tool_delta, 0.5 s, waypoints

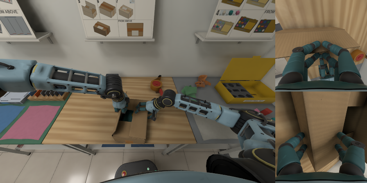R 36 553 299, -54 84 9, -83 -54 13, 81, tips 19 -49 131, 19 48 131, -19 47 131, -19 -49 131. L -84 464 287, 3 98 20, 16 -21 96, 4, tips 19 10 131, 19 -10 131, -19 -10 131, -19 11 131. Base. Head -9 49. Camera 645, 0 75 66, 100 0 0

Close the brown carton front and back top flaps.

R500499502501500501487t500503500i500500501m500500500r500501500 L487493505500499500499t500500500i500499501m500500500r500500500 B500500500
